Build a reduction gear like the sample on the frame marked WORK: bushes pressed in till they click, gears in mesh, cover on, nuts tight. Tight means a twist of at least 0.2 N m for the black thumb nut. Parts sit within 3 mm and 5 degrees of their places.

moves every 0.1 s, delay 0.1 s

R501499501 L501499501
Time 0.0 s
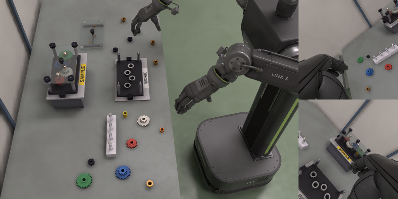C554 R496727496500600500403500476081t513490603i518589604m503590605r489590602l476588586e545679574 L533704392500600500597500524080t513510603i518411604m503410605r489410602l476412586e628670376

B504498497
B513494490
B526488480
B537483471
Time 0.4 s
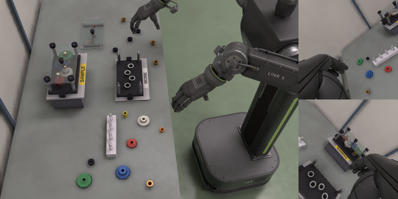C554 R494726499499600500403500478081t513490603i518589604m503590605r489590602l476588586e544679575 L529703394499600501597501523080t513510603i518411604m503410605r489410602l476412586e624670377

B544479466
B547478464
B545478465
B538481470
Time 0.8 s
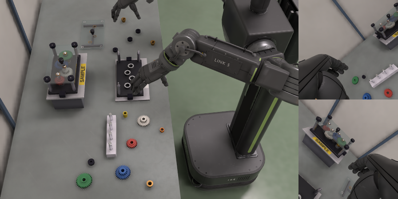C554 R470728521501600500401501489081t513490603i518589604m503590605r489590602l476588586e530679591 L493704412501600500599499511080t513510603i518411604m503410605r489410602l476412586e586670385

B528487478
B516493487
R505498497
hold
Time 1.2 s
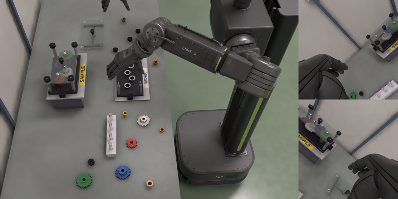C554 R464727530500600500400500493081t513490603i518589604m503590605r489590602l476588586e527679597 L481703421500600500600500507080t513510603i518411604m503410605r489410602l476412586e574670388

hold
hold
hold
hold
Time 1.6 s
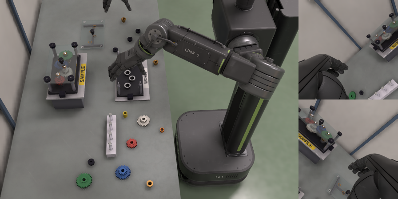C554 R465727529500600500400500493081t513490603i518589604m503590605r489590602l476588586e526679597 L483703420500600500600500507080t513510603i518411604m503410605r489410602l476412586e573670388

hold
hold
hold
hold
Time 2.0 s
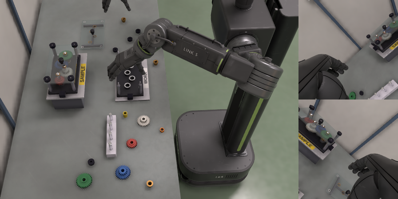C554 R465727529500600500400500493081t513490603i518589604m503590605r489590602l476588586e526679597 L482703420500600500600500507080t513510603i518411604m503410605r489410602l476412586e573670388

hold
hold
Lr500501500
Li501500500m501500500r500517501l501507503
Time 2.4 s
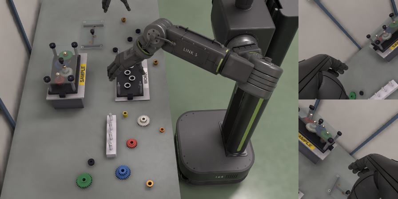C554 R464727529500600500400500493081t513490603i518589604m503590605r489590602l476588586e526679597 L482704420500600500600500507080t513510603i518411604m503410605r489410602l476412586e573670388

Li502500500r501544490l503531505
Lm502500500r502554465l506551489
Lr502539456l505547465
Ll504525460
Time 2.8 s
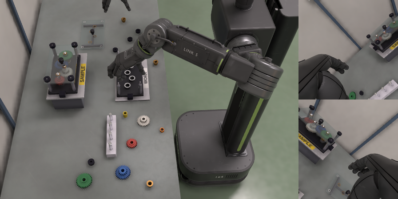C554 R464727529500600500400500493081t513490603i518589604m503590605r489590602l476588586e526679597 L482704420500600500600500507080t513510603i520411604m505410605r491461583l479454586e573670388

Ll501505476
Ll500500493
Lr500499496l500500497
L503500497r500500498l500500498
L506503488500498500500
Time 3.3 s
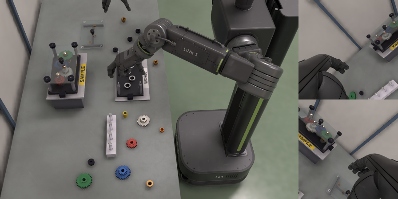C554 R464727529500600500400500493081t513490603i518589604m503590605r489590602l476588586e526679597 L482704420500600500600500507080t513511603i520411604m505410605r492467558l482468552e573670388

L512507475500497500500r500499499l500499499e515510490
L518514461500495500500r500499499e524517484
L524523453501495500500e530527479
L529534451502496499500e532538475
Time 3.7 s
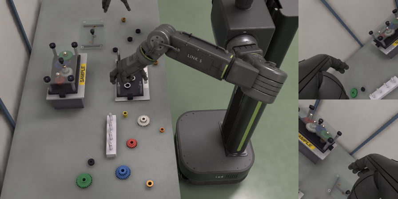C554 R464727529500600500400500493081t513490603i518589604m503590605r489590602l476588586e526679597 L485706413500600500599500510080t513511603i520411604m505410605r492466556l482467550e578673385

L530546458503499498500e531549474
L527557472505503498500e524558475
L521565493506509497500e515566477
L513568517506515497500e500570481
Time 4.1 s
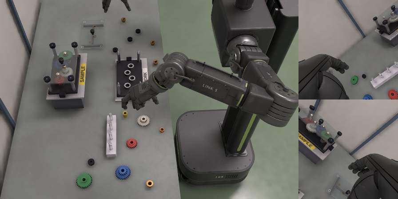C554 R465727529500600500400500493081t513490603i518589604m503590605r489590602l476588586e526679597 L494719398500600504599499512080t513511603i520411604m505410605r492466556l482467550e588688377

L506566541504522498500e484568486
L500558561502527499500e471565492
L498546575500531501500e458559497
L498534580499532503500e452548503
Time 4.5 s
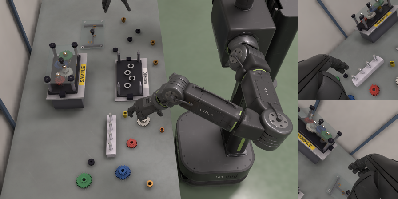C554 R464727529500600500400500493081t513490603i518589604m503590605r489590602l476588586e526679597 L497743411504599510599497487080t513511603i520411604m505410605r492466556l482467550e583715371

L500524579497532504500e451534507
L502516572495530505500e453521509
L504509560494525505500e458513510
L505505544495519504500e468506509
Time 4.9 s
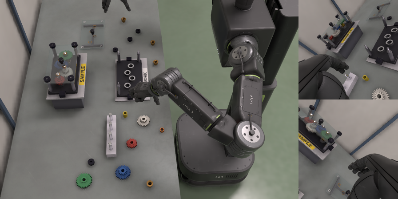C554 R464727529500600500400500493081t513490603i518589604m503590605r489590602l476588586e526680597 L496752435503600504589499453080t513511603i520411604m505410605r492466556l482467550e568725373

L504503528497512503500e480502506
L503501514
L502500506500503501500
hold
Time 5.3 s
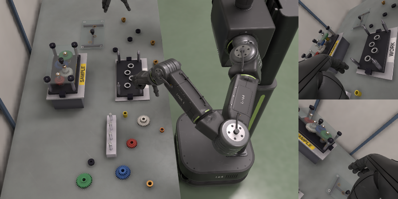C554 R464727529500600500400500493081t513490603i518589604m503590605r489590602l476588586e526679597 L497753444500600500581500442080t513511603i520411604m505410605r492466556l482467550e563725375

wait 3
L501499500
L502499500
hold
hold
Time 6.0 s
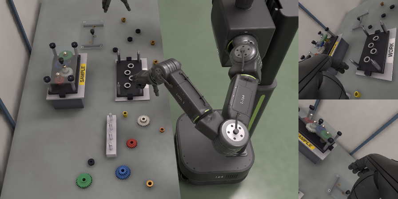C554 R464727529500600500400500493081t513490603i518589604m503590605r489590602l476588586e526679597 L497753445500600500581500441080t513511603i520411604m505410605r492466556l482467550e563725375

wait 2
Rr500499500
Ri501500500m501500500r500483501l501493503
Ri502500500r501456489l503469505
Rm502500500r502446464l506449489
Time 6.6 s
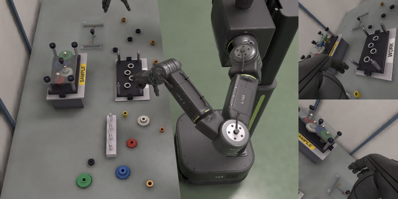C554 R464727529500600500400500493081t513490603i518589604m504590605r489581603l477584588e526679597 L497753445500600500581500441080t513511603i520411604m505410605r492466556l482467550e563725375

Rr502462455l505453465
Rr501486465l504475460
Rl501495476
Rr500500496l500500493
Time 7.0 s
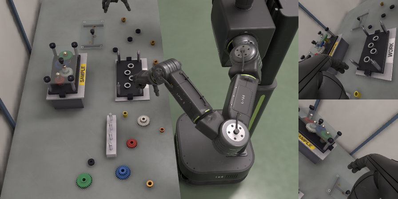C554 R464727529500600500400500493081t513490603i520589604m505590605r491534559l482532555e526679597 L497753445500600500581500441080t513511603i520411604m505410605r492466556l482467550e563725375

R501500502t500502501i500495501m500497500r500500498l500501497 L501499502t500497501i500505501m500503500
R501501510t500508501i500489501m500492500 L503498510500501500500t500492501i500511501m500508500
R501505520t500511501i500486501m500488500 L504498521500502500500t500488501i500514501m500512500
R501515533t500512501i500488500m500488500 L506503537500503500500t500488500i500512500m500512500
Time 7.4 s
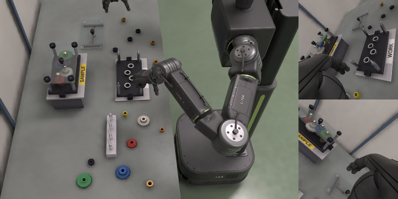C554 R464727530500600500400500493076t513494604i520581606m505585605r491534556l482533551e526680597 L497753446500600500581500441076t513506604i520419606m505415605r492466556l482467550e562725375

R501526543t500512500i500489500m500488500 L508511551500504500500t500489500i500511500m500512500e460513519
R501536549t500512500i500489500m500488500 L509518561500504500500t500488500i500511500m500512500e452512526
R501540551t500512500i500496500m500488500 L511522566500504500500t500493500i500505500m500512500e449508530
R502542551t500505500i500495500m500495500 L511524567500504500500t500494500i500505500m500505500e447501535
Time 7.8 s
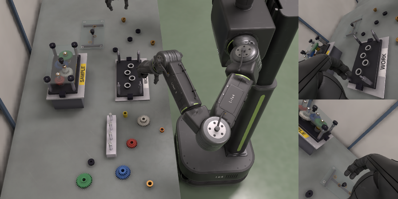C554 R464736544500600500400500493047t513509605i520567606m505570605r491534556l482533550e531686606 L499757462501600500578500438047t513491605i520433606m505431605r492466556l482467550e551729380

R502542549t500504500m500496500 L512526567500504501500t500496500i500503500m500504500e447496539
R502543548t500503500m500498500 L512526566500504501500t500496500m500502500e448495545
R502543548t500511498i500495499m500493498r500500499l500500499e522535523 L512527566501504501500t500501500i500501500m500501500e450496551
R502544548t500501500i500499500m500499500l500499500 L511527566501505500500t500491499i500506499m500506499r500500499l500500499e454497556
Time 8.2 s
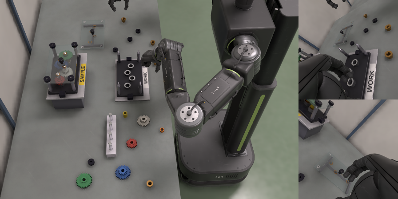C554 R464752562500600500400500493035t513516604i520563605m505563605r491534556l482533550e540700618 L502766487500600499575500434037t513486605i520437606m505436605r492466556l482467550e529728397

R501543548t500499500 L511528565501505500500t500498500i501500500m500501500r500500499l500501500e460504560
R501543548t500496501e522530514 L510527562500504500500t500492499i500503499m500504499e467511560
R501542548l501500500 L510525556501504500500t500502500i500497500m500498500r500500501e474510556
R502542547r500500501 L508521544501503500500r500500501e481503545
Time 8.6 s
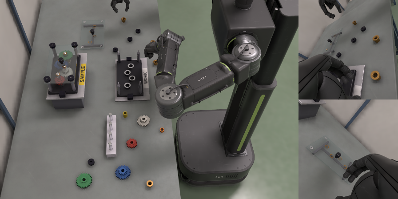C554 R463765576500600500400500493035t513515605i520563606m505563605r491534555l482532550e546707623 L505774506501600499572499430030t513481604i520439605m505439605r492466555l482468550e518729411

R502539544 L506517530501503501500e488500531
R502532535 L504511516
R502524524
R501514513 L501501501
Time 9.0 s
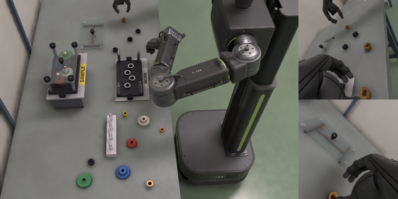C554 R463778590500600500400500493035t513515605i520563606m505563605r491533556l482533550e551714625 L506780516500600500570500428034t513484604i520437605m505437605r492466556l482468550e513730424

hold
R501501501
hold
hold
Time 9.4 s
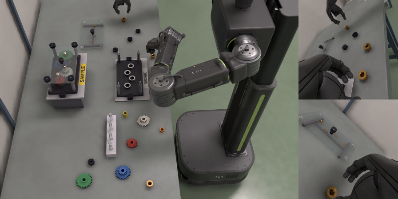C554 R463780593500600500400500493035t513515605i520563606m505563605r491533556l482533550e552715626 L506780516500600500570500428034t513484604i520437605m505437605r492466556l482468550e513730424

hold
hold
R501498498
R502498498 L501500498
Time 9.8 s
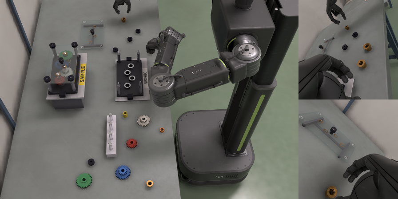C554 R463780593500600500400500493035t513515605i520563606m505563605r491533556l482533550e552715626 L506780516500600500570500428034t513484604i520437605m505437605r492466556l482468550e513730424

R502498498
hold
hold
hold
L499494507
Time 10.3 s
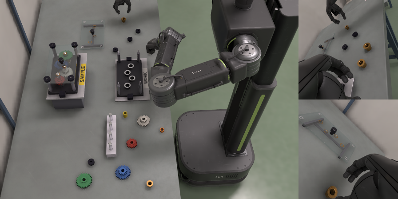C554 R464780593500600500400500493035t513515605i520563606m505563605r491533556l482533550e552715626 L506780516500600500570500428034t513484604i520437605m505437605r492466556l482468550e513730424

L496490515
L493490525
L491493531
L491497534
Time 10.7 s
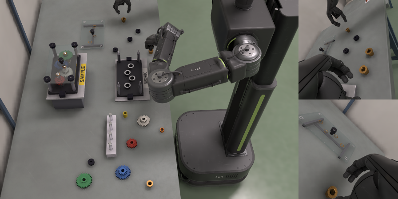C554 R464780593500600500400500493035t513515605i520563606m505563605r491533556l482533550e552715626 L504778523500600500570500428034t513484604i520437605m505437605r492466556l482468550e511729431

L491500534
L492505528
L494508521e498502521
L497507512e499501512
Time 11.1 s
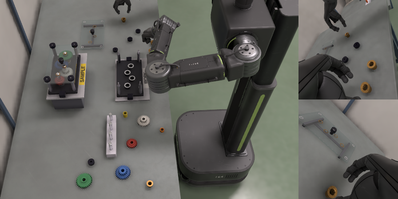C554 R464780593500600500400500493035t513515605i520563606m505563605r491533556l482533550e552715626 L501779532500600499570499428034t513484604i520437605m505437605r492466556l482468550e509730439

Le500501507
hold
hold
hold
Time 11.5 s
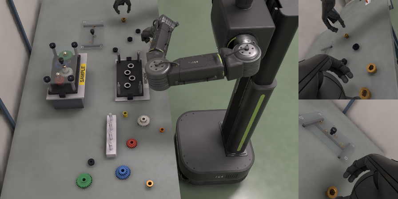C554 R464780593500600500400500493035t513515605i520563606m505563605r491533556l482533550e552715626 L500780535500600500570500428034t513484604i520437605m505437605r492466556l482468550e509731442

hold
L501510499
L501520499
L501526499
L501525500
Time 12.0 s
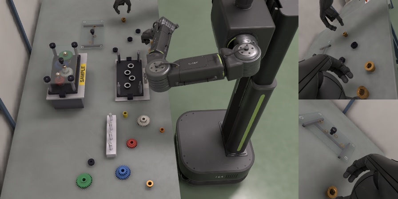C554 R464780593500600500400500493035t513515605i520563606m505563605r491533556l482533550e552715626 L500784535500600500570500428034t513484604i520437605m505437605r492466556l482468550e510732442

L502521499
L502516499
L501510499
hold
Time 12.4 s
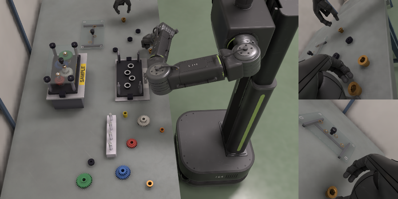C554 R464780593500600500400500493035t513515605i520563606m505563605r491533556l482533550e552715626 L500791535500600500570500428034t513484604i520437605m505437605r492466556l482468550e511737442

hold
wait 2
L501499499500501500500t500495500i500504500m500504500
L501499499500503500500
L501499499i500504500m500504500
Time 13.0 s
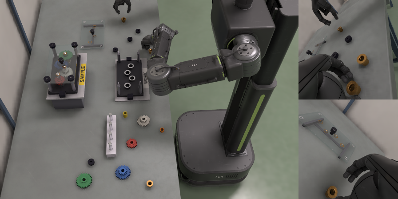C554 R464780593500600500400500493035t513515605i520563606m505563605r491533556l482533550e552715626 L500792535500600500570500428033t513484604i520437605m505438605r492466556l482468550e511738442

L501499499500504500500t500497500i500504500m500504500
L501499499500504500500t500497500i500504500m500504500
L501499499500504500500t500497500i500504500m500504500
L501499499500503500500t500497500i500504500m500504500
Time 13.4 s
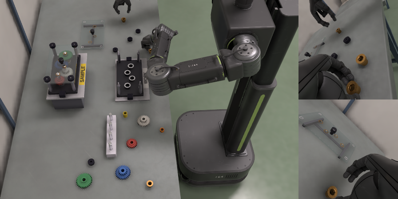C554 R464780593500600500400500493035t513515605i520563606m505563605r491533556l482533550e552715626 L500792535500600500567500425023t513479604i520443605m505443605r492466556l482468550e511737442

L501499499500503500500t500496500i500504500m500504500
L501495499501504500500t500501500i500504500m500499500
L502489498500505500500t500497499i500501499m500501499r500500499e497489497
L505478494500505500500t500491498i499502499m500503499r500500498l501499498e496482492
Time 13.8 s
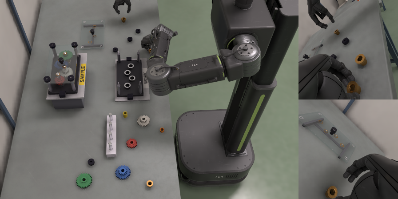C554 R464780593500600500400500493035t513515605i520563606m505563605r491533556l482533550e552715626 L500791535500600500563500422020t513478605i520446606m505445605r492466556l482468550e510736441

L509470487500505500500t501488497i499502499m500505499r500500497
R501498499 L509468472500505500500t501492498m500503499
L507471457500505500500t501492498i500504499m500504498r500500498l501500498
L500479445500506500500t501492498i500505499m500505498r500500498
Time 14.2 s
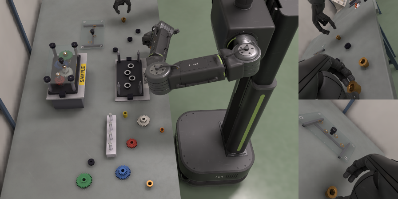C554 R464780593500600500400500493035t513515605i520563606m505563605r491533556l482533550e552715626 L502783531500600500559500419018t513476604i520445605m505446605r492466553l482467548e510731437

L493486440500506499500t501490497i499506498r500500498l500500498e516483439
L485492439500506499500r500500498l500500498e520482441
L480495440500505499500t501489497m499506498r500500498
L475497441500505500500r500500498l500500498
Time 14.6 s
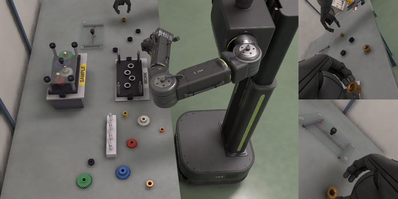C554 R464780592500600500400500493035t513515605i520563606m505563605r491533556l482533550e552715626 L501778513500600500553500415017t513476604i520446605m506446605r492466551l482467546e514725418

L471498443499505500500
L467499445499505500500r500499498l500499498
L464500448500505500500
L461502451500505500500
